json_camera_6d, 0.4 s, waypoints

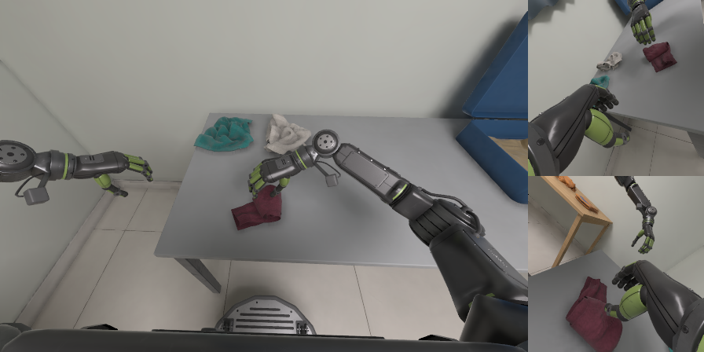R 2 52 574, -34 66 67, -91 -6 -41, 41, tips 15 19 125, 21 75 126, 4 75 126, -13 76 122, -27 77 109. L -361 25 542, 16 54 83, -77 59 -24, 60, tips 15 -10 125, 21 -84 126, 4 -84 125, -12 -85 121, -28 -87 109. Base. Head 1 50. Camera 1331, 0 -64 -77
{"right": {"position": [0.002, 0.052, 0.574], "rotation": [0.227, 0.749, -0.622, -0.912, -0.061, -0.406], "gripper": 0.041, "thumb": [0.015, 0.019, 0.125], "index": [0.021, 0.075, 0.126], "middle": [0.004, 0.075, 0.126], "ring": [-0.013, 0.076, 0.122], "little": [-0.027, 0.077, 0.109]}, "left": {"position": [-0.361, 0.025, 0.542], "rotation": [0.621, 0.596, -0.509, -0.767, 0.594, -0.240], "gripper": 0.060, "thumb": [0.015, -0.010, 0.125], "index": [0.021, -0.084, 0.126], "middle": [0.004, -0.084, 0.125], "ring": [-0.012, -0.085, 0.121], "little": [-0.028, -0.087, 0.109]}, "base": [0.000, 0.000, 0.000], "head": [0.026, 0.872]}

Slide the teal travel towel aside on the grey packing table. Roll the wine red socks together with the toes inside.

{"right": {"position": [0.004, 0.051, 0.574], "rotation": [0.215, 0.751, -0.625, -0.905, -0.088, -0.417], "gripper": 0.042, "thumb": [0.015, 0.018, 0.125], "index": [0.021, 0.074, 0.125], "middle": [0.004, 0.074, 0.125], "ring": [-0.013, 0.076, 0.122], "little": [-0.027, 0.078, 0.109]}, "left": {"position": [-0.361, 0.025, 0.542], "rotation": [0.621, 0.596, -0.509, -0.767, 0.594, -0.240], "gripper": 0.060, "thumb": [0.015, -0.009, 0.125], "index": [0.021, -0.084, 0.126], "middle": [0.004, -0.084, 0.125], "ring": [-0.012, -0.085, 0.121], "little": [-0.028, -0.087, 0.109]}, "base": [0.000, 0.000, 0.000], "head": [0.026, 0.873]}
